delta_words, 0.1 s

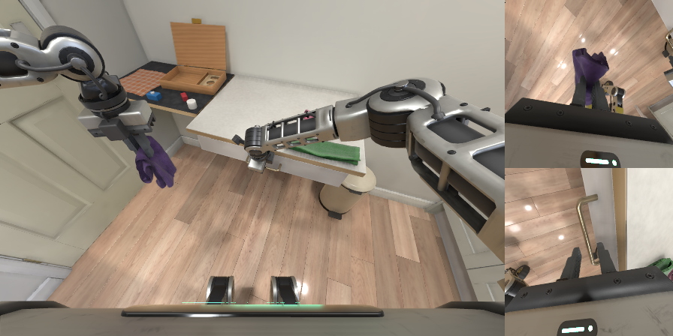R 40 498 412, 14 91 38, 31 -41 86, 30. L -265 302 286, 0 100 0, 99 0 15, 11. Base. Head 0 52. Camera 572, 0 79 62, 100 0 0

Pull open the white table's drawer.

R right 4 down 30 away 10 tipaway 1 L right 0 tipaway 0 close 5 B500500500 E500500
